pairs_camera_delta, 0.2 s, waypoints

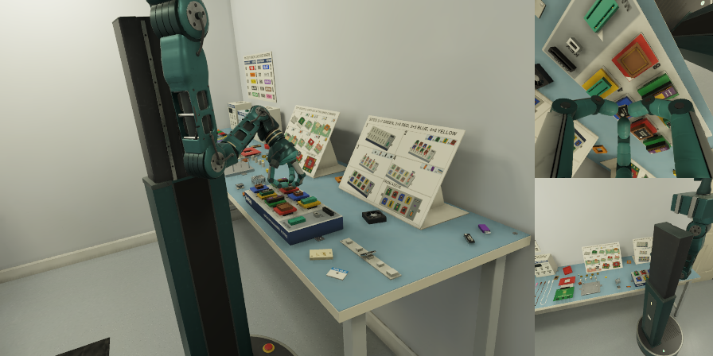R 77 26 1135, 26 89 38, -67 -11 73, 16, tips 0 -18 137, 13 8 135, -14 8 136. Base. Camera 509, -11 -94 -32

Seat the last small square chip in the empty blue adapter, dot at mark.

position x=-2 y=+0 z=-2 rotation rx=-0.9 ry=-1.1 rz=-0.1 grip=-4 thumb thumb_x=+0 thumb_y=+1 thumb_z=-1 index index_x=+0 index_y=-2 index_z=+0 middle middle_x=+1 middle_y=-1 middle_z=-1 | base forward=+0 left=+0 turn_left=-0.1
